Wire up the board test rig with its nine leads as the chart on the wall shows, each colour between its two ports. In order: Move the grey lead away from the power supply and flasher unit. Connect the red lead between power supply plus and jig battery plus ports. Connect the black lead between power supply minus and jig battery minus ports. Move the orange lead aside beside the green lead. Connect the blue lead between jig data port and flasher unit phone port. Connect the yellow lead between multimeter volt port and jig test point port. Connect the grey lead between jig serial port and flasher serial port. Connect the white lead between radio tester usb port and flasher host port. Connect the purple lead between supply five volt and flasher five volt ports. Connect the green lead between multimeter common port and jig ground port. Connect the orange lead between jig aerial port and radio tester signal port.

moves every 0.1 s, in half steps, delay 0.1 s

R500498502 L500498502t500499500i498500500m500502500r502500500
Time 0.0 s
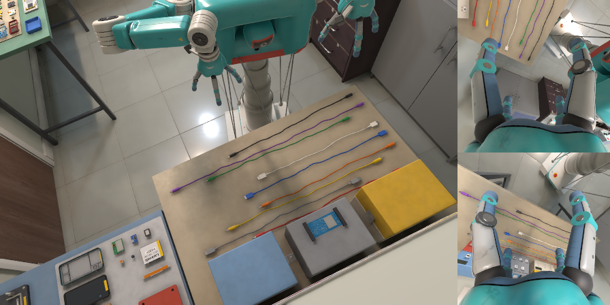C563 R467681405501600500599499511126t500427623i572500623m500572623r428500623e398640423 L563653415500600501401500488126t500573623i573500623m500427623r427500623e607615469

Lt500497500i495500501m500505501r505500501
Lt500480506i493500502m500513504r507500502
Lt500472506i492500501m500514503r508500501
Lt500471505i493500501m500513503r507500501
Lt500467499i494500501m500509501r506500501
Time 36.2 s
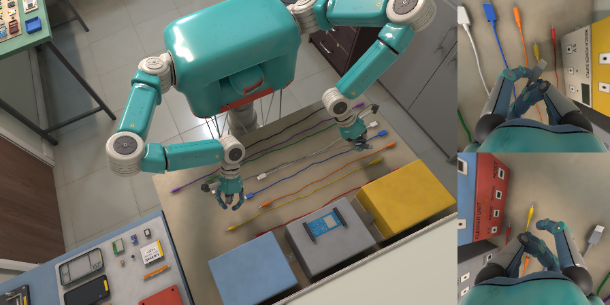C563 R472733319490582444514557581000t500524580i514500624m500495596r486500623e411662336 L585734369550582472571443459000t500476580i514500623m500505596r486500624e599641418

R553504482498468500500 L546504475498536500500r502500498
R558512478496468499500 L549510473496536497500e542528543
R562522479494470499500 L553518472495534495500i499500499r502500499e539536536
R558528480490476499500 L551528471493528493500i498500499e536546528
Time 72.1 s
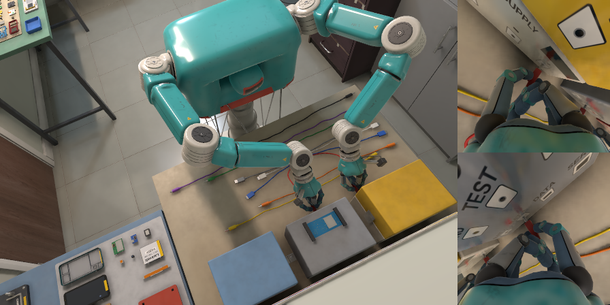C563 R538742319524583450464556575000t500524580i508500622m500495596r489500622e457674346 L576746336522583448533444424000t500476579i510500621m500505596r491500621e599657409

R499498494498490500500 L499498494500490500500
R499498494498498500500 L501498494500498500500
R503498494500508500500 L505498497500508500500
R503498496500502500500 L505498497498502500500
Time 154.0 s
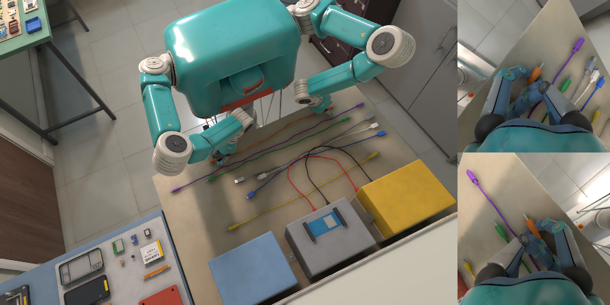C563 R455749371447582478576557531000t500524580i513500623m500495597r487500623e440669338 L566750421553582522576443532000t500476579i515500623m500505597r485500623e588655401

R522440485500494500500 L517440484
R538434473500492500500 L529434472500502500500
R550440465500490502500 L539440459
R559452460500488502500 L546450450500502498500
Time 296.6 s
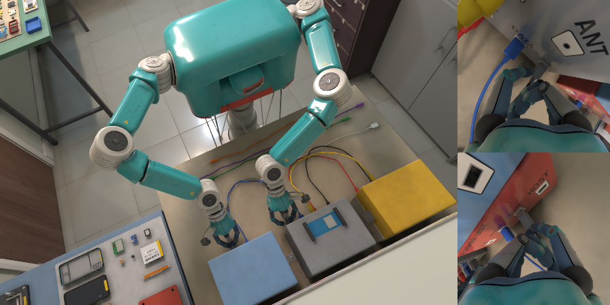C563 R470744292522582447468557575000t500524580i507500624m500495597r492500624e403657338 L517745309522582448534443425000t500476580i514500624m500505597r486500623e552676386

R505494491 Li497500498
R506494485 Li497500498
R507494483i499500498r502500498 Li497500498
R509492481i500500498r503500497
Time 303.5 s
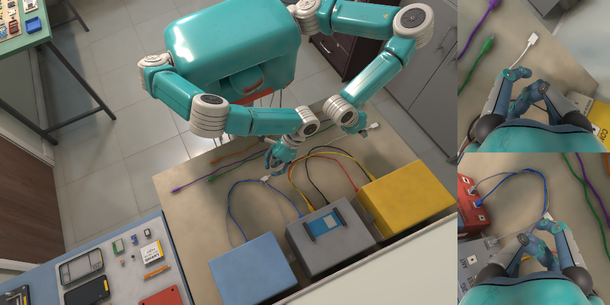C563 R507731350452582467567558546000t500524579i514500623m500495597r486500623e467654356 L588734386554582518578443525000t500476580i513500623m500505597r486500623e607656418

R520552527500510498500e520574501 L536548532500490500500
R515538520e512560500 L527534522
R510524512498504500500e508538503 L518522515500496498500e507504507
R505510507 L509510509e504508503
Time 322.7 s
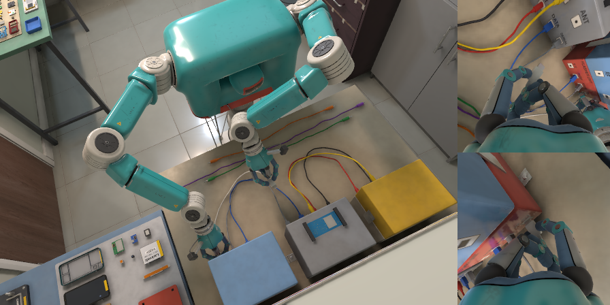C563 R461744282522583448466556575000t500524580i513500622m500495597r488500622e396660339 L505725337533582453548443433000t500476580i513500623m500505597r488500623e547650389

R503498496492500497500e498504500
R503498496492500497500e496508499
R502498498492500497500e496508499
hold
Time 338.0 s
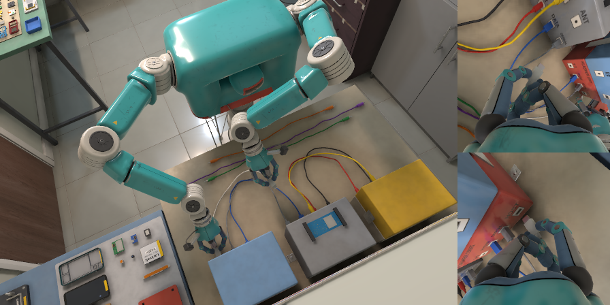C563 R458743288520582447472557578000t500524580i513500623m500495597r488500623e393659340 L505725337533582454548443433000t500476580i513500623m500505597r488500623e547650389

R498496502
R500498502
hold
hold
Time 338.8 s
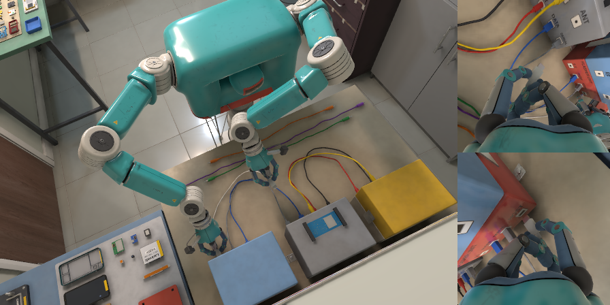C563 R459743286522583448469556577000t500524580i513500623m500495597r488500623e394659340 L505725337533582454548443433000t500476580i513500623m500505597r488500623e547650389

R503498492500500502500
R503498492
R503496494
R503496496
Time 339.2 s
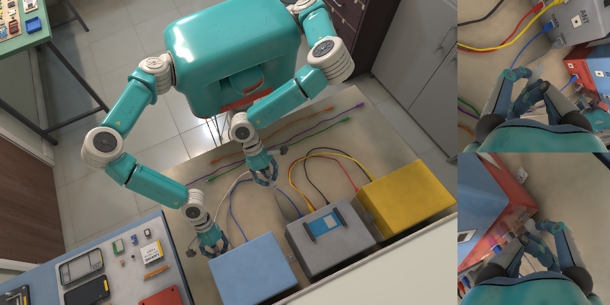C563 R460743284521583448469556577000t500524580i513500623m500495597r488500622e396659340 L505725337533582454548443433000t500476579i513500623m500505597r488500623e547650389

hold
hold
hold
hold
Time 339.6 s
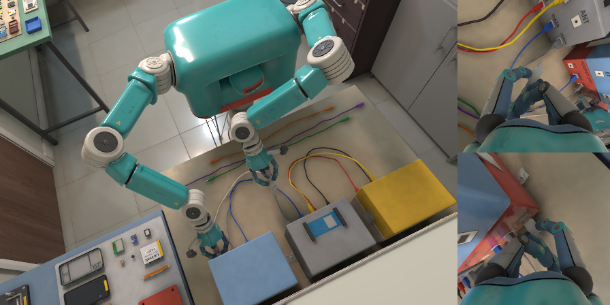C563 R460743284521583448469556577000t500524580i513500623m500495597r488500622e396659340 L505725337533582454548443433000t500476580i513500623m500505597r488500623e547650389

R501498496
R503498496501506496500
R503496496501508494500
R501496496501496496500
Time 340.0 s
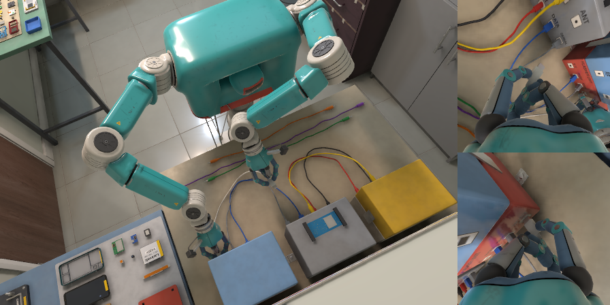C563 R460743283521583448472556578000t500524580i513500623m500495597r488500622e396659339 L505725337533582453548443433000t500476580i513500623m500505597r488500623e547650389

R497496495500488500500
R501498496497498506500
R507496497495510507500
R505496497495502505500
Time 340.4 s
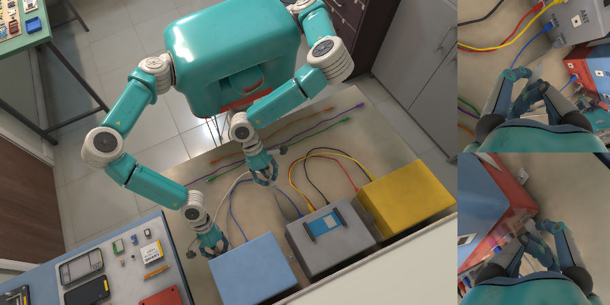C563 R460743283520583448469556577000t500524580i513500623m500495597r488500622e396659340 L505725337533582453548443433000t500476580i513500623m500505597r488500623e547650389

R499496494498490502500
R499498494501498496500
R505498495503510490500
R503496494503502492500
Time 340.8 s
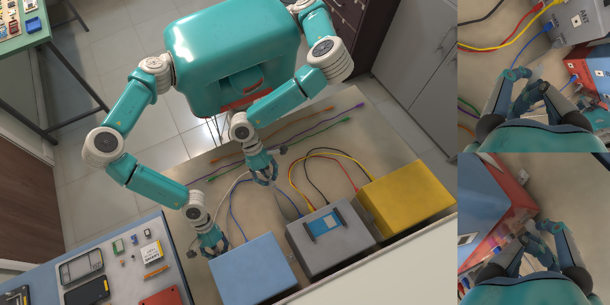C563 R460743283521583448470556577000t500524580i513500623m500495597r488500622e396659339 L505725337533582453548443433000t500476580i513500623m500505597r488500623e547650389

R499496492500490498500
R501496494498496502500
R505496497495508503500
R504496499497506504500
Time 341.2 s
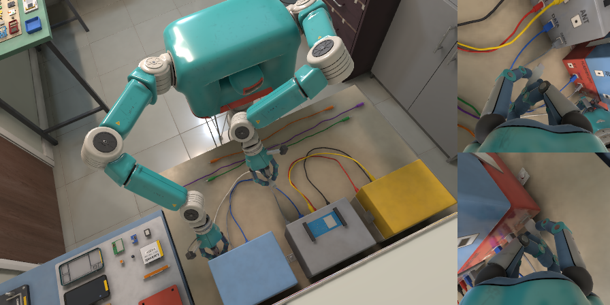C563 R460743283522583448470556577000t500524580i513500623m500495597r488500622e396659340 L505725337533582453548443433000t500476579i513500623m500505597r488500623e547650389

R500498498500498502500
R498498498
hold
hold
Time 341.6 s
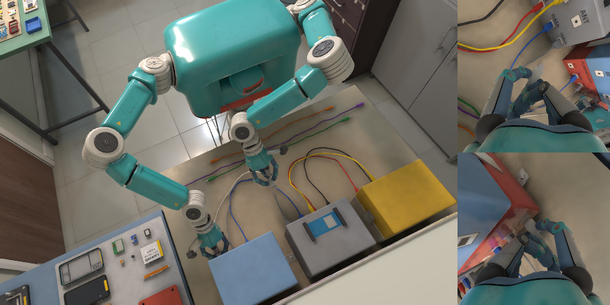C563 R460743283521583448469556577000t500524580i513500623m500495597r488500622e396659339 L505725337533582453548443433000t500476580i513500623m500505597r488500623e547650389

hold
R501496496
R503496496501504496500
R505496497501506494500
R501496496501498496500
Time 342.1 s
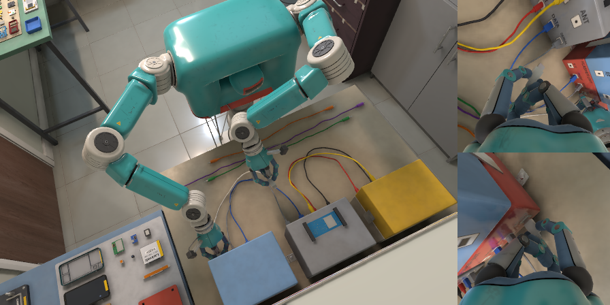C563 R460743283521583448470556577000t500524580i513500623m500495597r488500622e396659339 L505725337533582453548443433000t500476579i513500623m500505597r488500623e547650389

R497496493498488500500
R501496494497498506500
R507496497495510507500
R505496495495502505500
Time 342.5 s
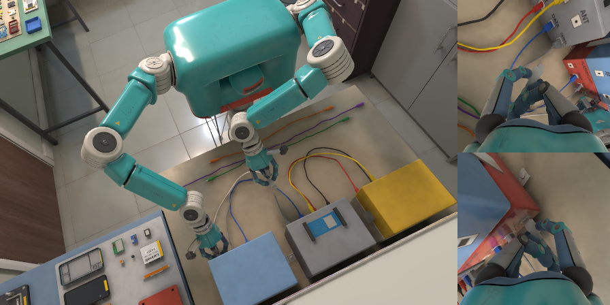C563 R460743283522583448469556577000t500524579i513500623m500495597r488500622e396659339 L505725337533582453548443433000t500476580i513500623m500505597r488500623e547650389

R499498494498490502500
R499496494501498496500
R505496495503510490500
R503498492503502492500
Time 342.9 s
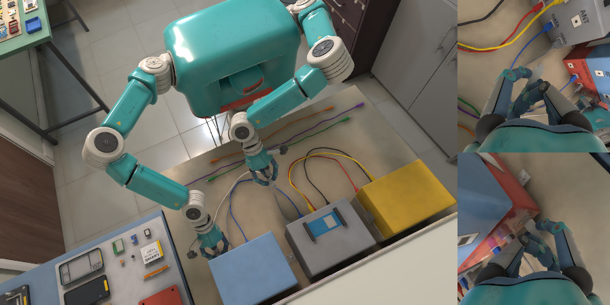C563 R460743283521583448468556576000t500524580i513500623m500495597r488500622e396659339 L505725337533582453548443433000t500476580i513500623m500505597r488500623e547650389

R499498492500490498500
R501496492498496502500
R505496495497508504500
R505496497
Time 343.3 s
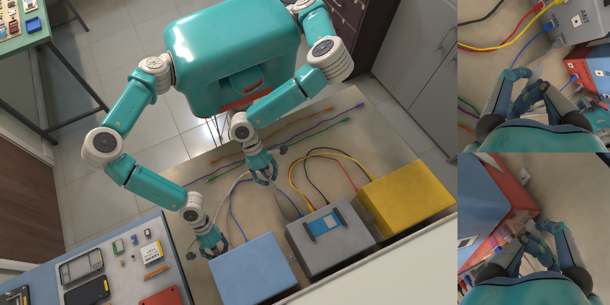C563 R460743283523583449469556577000t500524580i513500623m500495597r488500622e396660339 L505725337533582453548443433000t500476580i513500623m500505597r488500623e547650389

R500496498498498500500
R500496498498496500500
hold
hold
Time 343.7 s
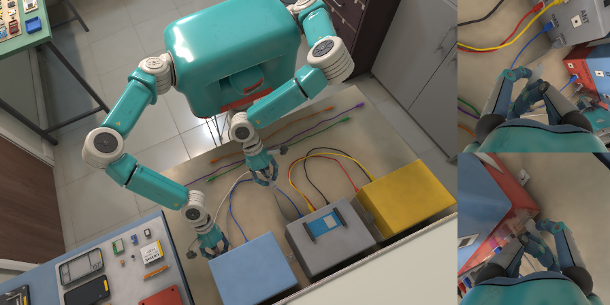C563 R460743283521583448469556577000t500524580i513500623m500495597r488500622e396660339 L505725337533582453548443433000t500476580i513500623m500505597r488500623e547650389

hold
R501498496496500497500
R501500496492500497500
R503500496490500497500
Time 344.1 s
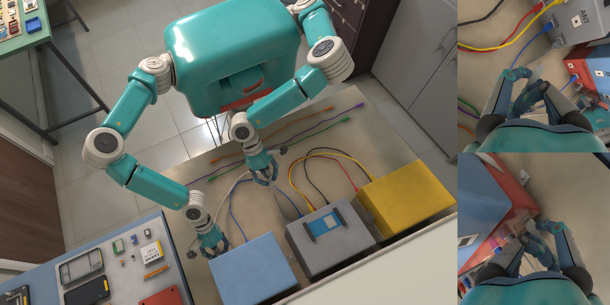C563 R460743283521582447469557576000t500524580i513500623m500495597r488500622e396660339 L505725337533582453548443433000t500476579i513500623m500505597r488500623e547650389

R503500496492500497500e498504500
hold
hold
hold
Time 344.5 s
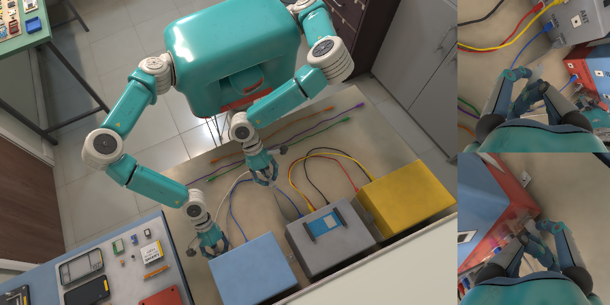C563 R460744283523579444470561574000t500524579i513500623m500495597r488500622e395661339 L505725337533582453548443433000t500476580i513500623m500505597r488500623e547650389

Ri501500499r499500499
Ri507500499r493500499
Ri507500499r493500499
R500498500i507500499r493500499
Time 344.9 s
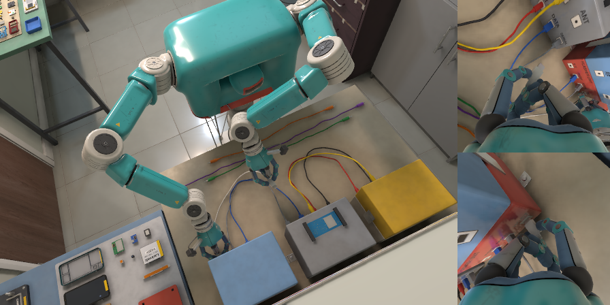C563 R460744282523579443470561573000t500524580i515500622m500495597r486500622e395661339 L505725337533582454548443433000t500476580i513500623m500505597r488500623e547650389

Ri505500501r493500501
Ri502500501r497500502
Ri500500501r499500502
Rr501500501
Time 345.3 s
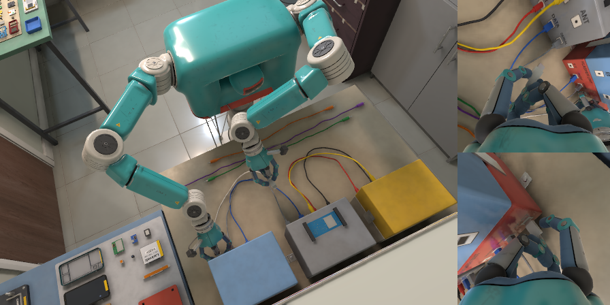C563 R461744282523579443470561573000t500524580i522500623m500495597r478500622e395661339 L505725337533582454548443433000t500476580i513500623m500505597r488500623e547650389

hold
Ri499500500
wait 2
R497498508502500500500
R494500513504498501500
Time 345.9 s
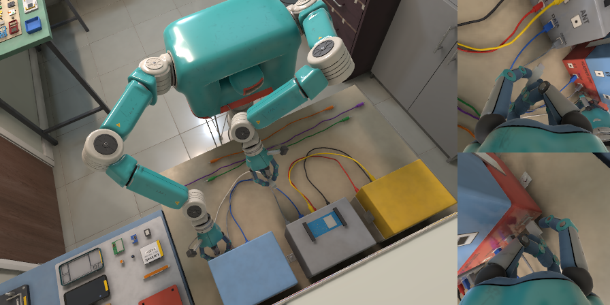C563 R460744282523579444470561574000t500524580i520500623m500495597r479500623e395661339 L505725337533582454548443433000t500476580i513500623m500505597r488500623e547650389

R493500517506498503500
R493500519506498503500
R494500515
R495500509502500500500
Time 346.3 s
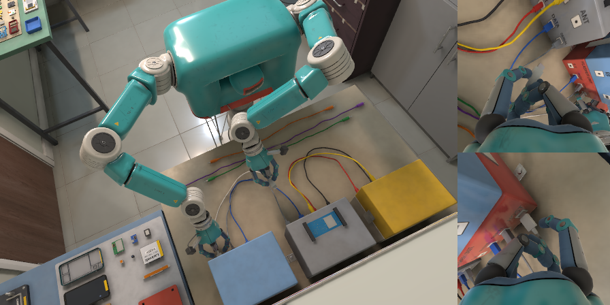C563 R459745286522582447468558575000t500524580i520500623m500495597r479500623e394660340 L505725337533582454548443433000t500476580i513500623m500505597r488500623e547650389

R497498506502500500500
hold
hold
hold
R500500500
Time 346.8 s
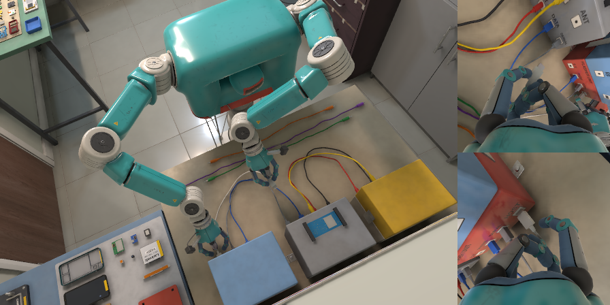C563 R459745287522582448468557576000t500524580i520500623m500495597r479500623e393660340 L505725337533582454548443433000t500476580i513500623m500505597r488500623e547650389

R500502500
hold
hold
hold
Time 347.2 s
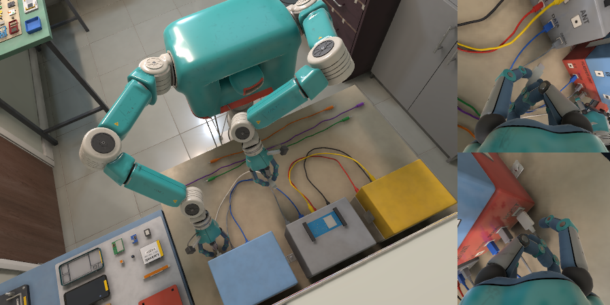C563 R459745286522582448468557576000t500524580i520500623m500495597r479500623e394660340 L505725337533582454548443433000t500476579i513500623m500505597r488500623e547650389

Ri493500500r507500500
Ri493500501r507500501
Ri493500501r507500501
Ri493500500r507500500
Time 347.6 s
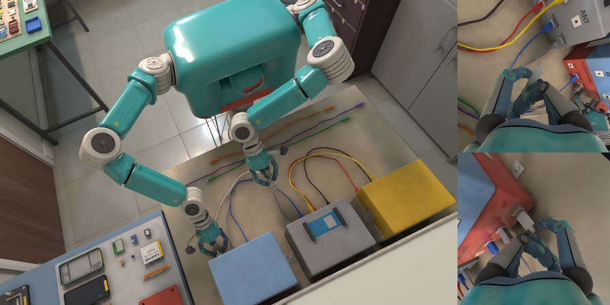C563 R459745286522582448468557576000t500524580i516500623m500495597r484500623e394660340 L505725337533582454548443433000t500476580i513500623m500505597r488500623e547650389

Ri492500499r508500499
hold
hold
hold
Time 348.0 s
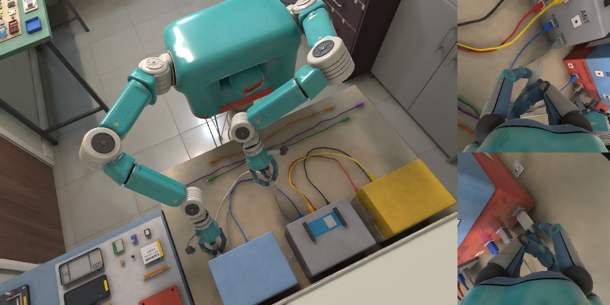C563 R459745286522582448468557576000t500524580i509500623m500495597r491500623e394660340 L505725337533582454548443433000t500476579i513500623m500505597r488500623e547650389

Ri496500500r504500500
Ri495500499r505500499
Ri493500499r507500499
Ri492500497r508500497
Ri492500496r509500496
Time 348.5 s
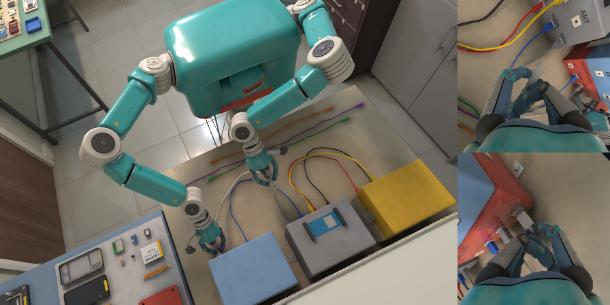C563 R459745287522582448468557576000t500524579i508500624m500495597r492500624e394660340 L505725337533582454548443433000t500476580i513500623m500505597r488500623e547650389

Rr509500494
R500494498
R501492496
R503492492
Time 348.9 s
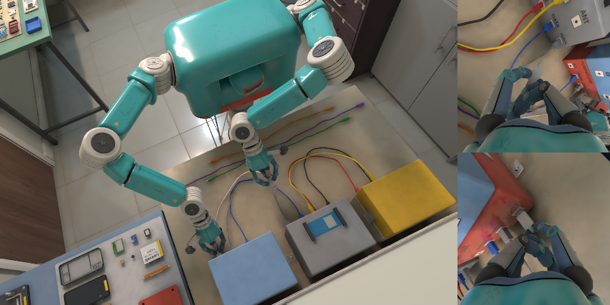C563 R459745287522582448468557576000t500524580i508500624m500495597r493500624e394660340 L505725337533582454548443433000t500476580i513500623m500505597r488500623e547650389

R506494487
R506494487
R506492489i499500498r499500500
R506492489r499500501
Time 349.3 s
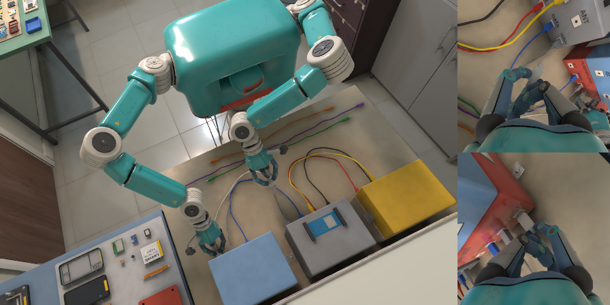C563 R459745286522583448468556576000t500524580i508500624m500495597r494500623e394660340 L505725338533582453548443434000t500476580i513500623m500505597r488500623e547650389

Ri500500498r498500501
Ri498500497r498500502
Ri496500498r497500503
Ri494500498r498500503
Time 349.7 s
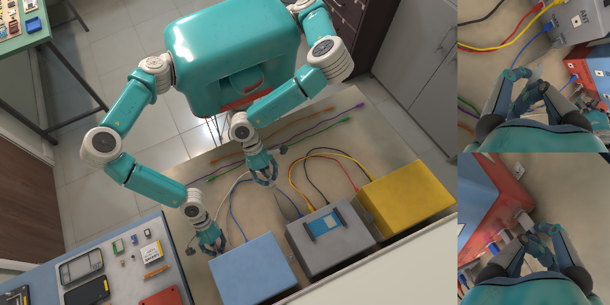C563 R459745286522583448468556576000t500524580i509500623m500495597r494500622e395660340 L505725338533582453548443434000t500476580i513500623m500505597r488500623e547650389

R506494489
R508494487
R509496483
R506498485i499500500r501500498
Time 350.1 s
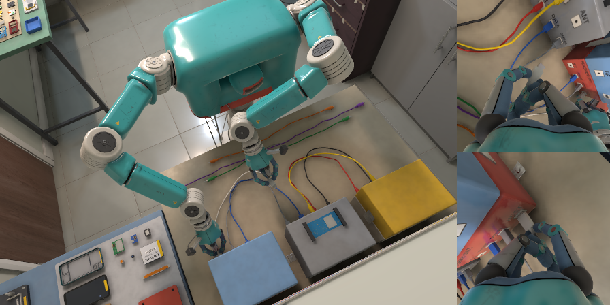C563 R459745285522583448468556576000t500524580i507500623m500495597r492500625e395660340 L505725338533582453548443434000t500476579i513500623m500505597r488500623e547650389

R504496486r498500498
R504494486r497500499
R504492486i498500501r499500498
Ri500500502r502500499
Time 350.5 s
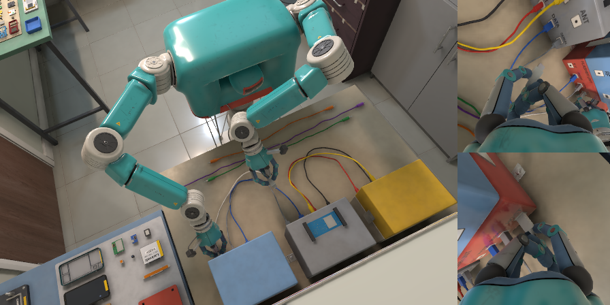C563 R459745284522583448468556576000t500524579i506500622m500495597r491500623e395660339 L505725338533582453548443434000t500476580i513500623m500505597r488500623e547650389

R508492489r505500499
hold
hold
hold
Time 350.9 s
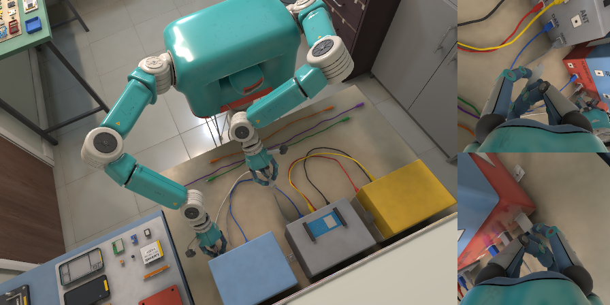C563 R459745284522583448468556576000t500524580i505500624m500495597r491500624e395660339 L505725338533582453548443434000t500476580i513500623m500505597r488500623e547650389

hold
R505494493
R505494497
R502496500
R500496502
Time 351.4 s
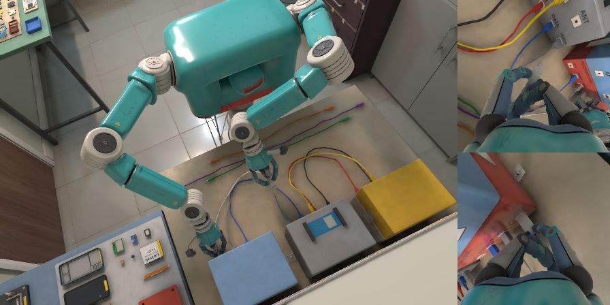C563 R459745285522583448468556576000t500524580i506500624m500495597r491500624e395660340 L505725337533582453548443433000t500476580i513500623m500505597r488500623e547650389

R500496502i502500499
Ri506500500r505500498
Ri507500500r507500497
Ri506500500r508500497
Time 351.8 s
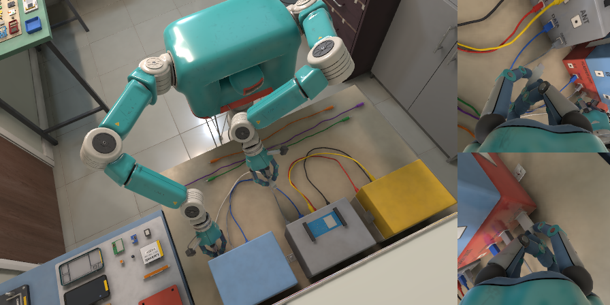C563 R459745285522582448468557576000t500524580i509500624m500495597r492500624e394660340 L505725337533582454548443433000t500476580i513500623m500505597r488500623e547650389

Ri502500499r508500496
Ri503500499r500500498
Ri502500499r493500500
Ri501500500
